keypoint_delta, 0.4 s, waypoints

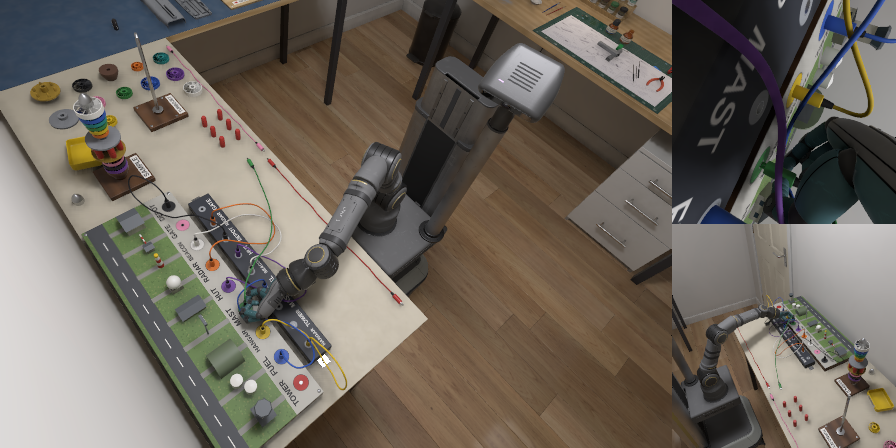R -97 940 362, -85 50 19, -21 3 -98, 0, tips 14 31 89, 15 48 91, 5 38 53. Base. Camera 987, 11 84 53, 99 -13 0

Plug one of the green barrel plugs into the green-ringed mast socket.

R497510502501500501501500501t505521485i505477482m500500499
